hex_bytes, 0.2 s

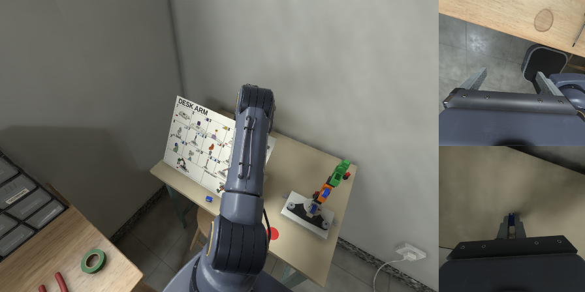R 124 690 717, 0 100 0, 97 0 -24, 11. L -444 480 -348, 0 100 0, 41 0 91, 110. Base. Camera 715, 0 74 67, 100 0 0

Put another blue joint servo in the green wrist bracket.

7F98077FF800800800FFB800800800800800800000800800800
